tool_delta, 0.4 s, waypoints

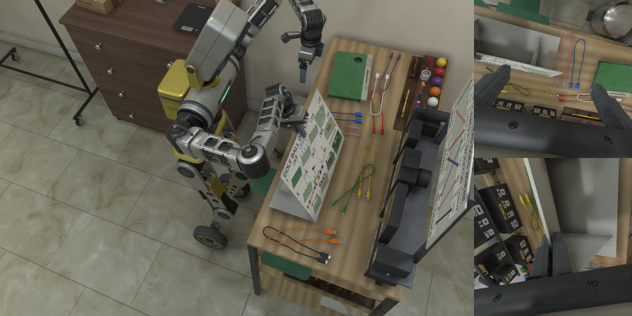R 149 1205 856, 46 87 -19, -80 49 34, 3. L 175 1057 1038, 0 100 0, 37 0 93, 110. Base. Camera 2292, -6 84 53, 100 7 0

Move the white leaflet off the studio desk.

R500485474502499500497 L500501499 B500500500
